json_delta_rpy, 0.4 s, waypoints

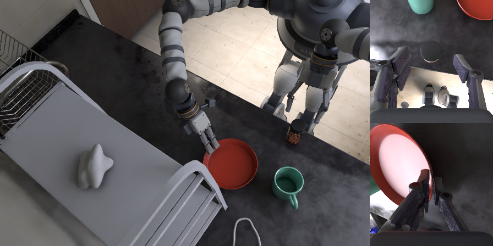R 530 -89 807, 8 48 -87, -15 -86 -48, 6. L 324 103 904, 49 9 -87, 17 -99 -1, 72. Camera 819 188 1709, -30 -38 -87, -60 79 -14

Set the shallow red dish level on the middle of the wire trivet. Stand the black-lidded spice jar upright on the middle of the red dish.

{"right": {"position": {"x": 0.1, "y": 0.2, "z": -0.8}, "rotation": {"roll": 0.1, "pitch": -0.1, "yaw": 0.0}, "grip": 0.20}, "left": {"position": {"x": 0.1, "y": 0.2, "z": -0.2}, "rotation": {"roll": -0.5, "pitch": -0.3, "yaw": 0.1}}}
